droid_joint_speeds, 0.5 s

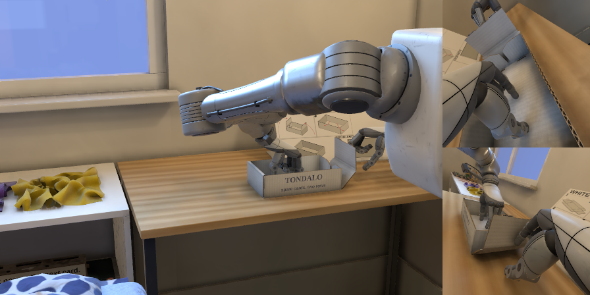R joints 34 52 -44 106 83 -31 -6, 636 -133 828, 5 50 -86, 65 64 41, 27, tips 14 20 134, 16 80 135, 7 47 80, -11 44 71. L joints 62 43 -69 88 96 -50 -38, 660 90 778, 0 0 -100, -10 99 -1, 32, tips 13 -14 134, 17 -77 134, 7 -47 79, -11 -44 70. Torso joints 676. Base. Camera -709 713 1305, 92 -28 -27, -29 -96 -1

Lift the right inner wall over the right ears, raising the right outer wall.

[0.05, -0.13, 0.16, -0.18, 0.58, -0.20, -1.18, 0.73, 0.000, 0.000, 0.000, 0.002, 0.004, 0.000, 0.000, 0.000, 0.000, 0.000, 0.000, 0.000, 0.00, 0.00, 0.00, 0.00, 0.00, 0.00, 0.00, 0.65, 0.000, 0.000, 0.000, 0.000, 0.000, 0.000, 0.000, 0.000, 0.000, 0.000, 0.000, 0.000, 0.000, 0.000, 0.000, 0.000]
